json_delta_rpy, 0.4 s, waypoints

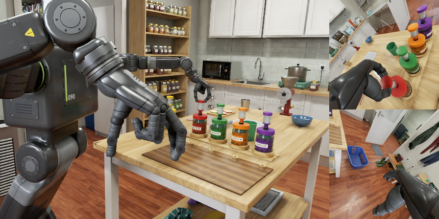R 415 -362 316, 0 0 -100, 97 26 0, 91, tips 15 -6 124, 24 100 125, 6 100 125, -10 41 66, -21 39 60. L 388 710 218, -3 -1 -100, -88 -48 3, 35, tips 15 -20 124, 24 -69 125, 7 -71 125, -10 -43 56, -22 -42 51. Base. Camera 551 -765 480, -24 95 -21, 97 25 3

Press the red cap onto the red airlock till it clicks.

{"right": {"position": {"x": -0.2, "y": 0.0, "z": 0.1}, "grip": 0.95, "thumb": {"thumb_x": 0.0, "thumb_y": -0.3, "thumb_z": 0.2}, "middle": {"middle_x": 0.5, "middle_y": 0.5, "middle_z": 0.0}, "ring": {"ring_x": 0.0, "ring_y": 0.0, "ring_z": -0.3}, "little": {"little_x": 0.3, "little_y": 0.0, "little_z": 0.1}}, "left": {"position": {"x": 0.3, "y": -0.1, "z": -1.3}, "rotation": {"roll": 0.0, "pitch": -0.1, "yaw": 0.0}, "grip": 0.41, "thumb": {"thumb_x": -0.1, "thumb_y": 2.8, "thumb_z": 0.2}, "index": {"index_x": 0.4, "index_y": -3.0, "index_z": 0.0}, "middle": {"middle_x": 0.0, "middle_y": -2.6, "middle_z": 0.2}, "ring": {"ring_x": -0.1, "ring_y": -0.3, "ring_z": -0.2}, "little": {"little_x": 0.4, "little_y": 0.0, "little_z": 0.0}}, "base": {"forward": 0.1, "left": -0.1, "turn_left": 0.0}}
